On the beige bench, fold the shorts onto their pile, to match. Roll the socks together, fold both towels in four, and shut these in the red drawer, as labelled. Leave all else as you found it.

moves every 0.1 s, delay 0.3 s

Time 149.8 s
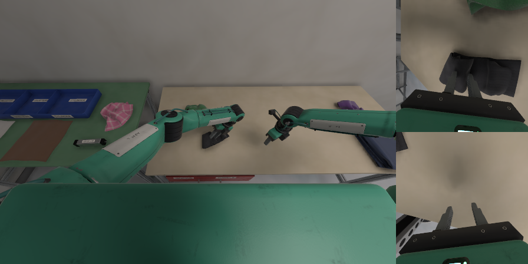C558 R599665341501600500587499550047e650558283 L520681357452586484582550527026e471600321 E500557

L499498498
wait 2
L499499499
hold
L502495500501500497503
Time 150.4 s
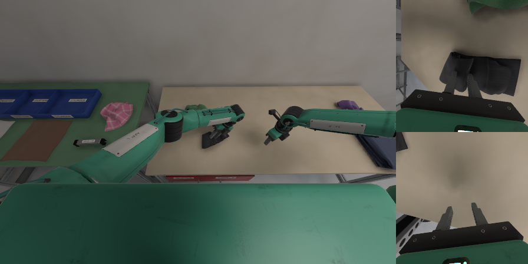C558 R599665341501600500587499550047e650558283 L520681357452586484582550527026e471600321 E500557

L508489502502501494500e496492506
L509484504503502491504
L505481503503503488500
L498480500503504487503
L490480497503505486500
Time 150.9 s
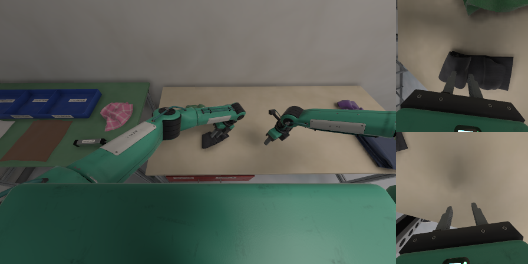C558 R599665341501600500587499550047e650558283 L523678358457589487585545527033e470598322 E500557

L485483495503506486503
L482487494503507487500
R497499500500501500500 L478491493502506489500e454498504
R492499500500503500500 L475495493501505493500
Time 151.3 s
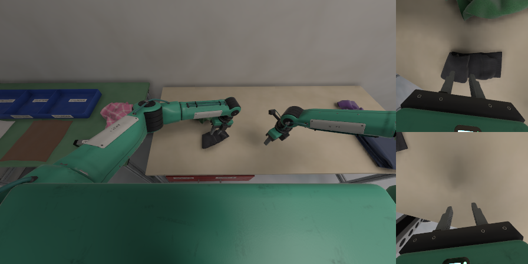C558 R599665341500600500587499550047e650558283 L521670358475597494594526523039e453595328 E500557

R484499502500504500500 L470497492500504496503
R474499504500504500500 L465498491500504497500
R465500505500504500500 L459498490500504497500
R458500506500505500500 L457499489500504497500e455497492
